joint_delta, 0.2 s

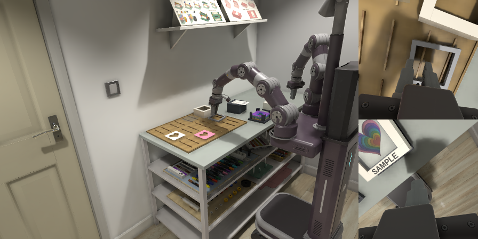R joints 43 -12 26 121 3 39 -16, 270 -372 914, 9 -5 -99, -48 -88 -1, 0. L joints -10 42 10 69 -4 47 17, 601 102 864, 21 1 -98, 8 -100 0, 19. Torso joints 581. Base. Camera -434 1260 1445, 72 -58 -37, -65 -75 -8

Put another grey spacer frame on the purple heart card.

R500500500500500500500500 L513497502504501497487500 B500500500
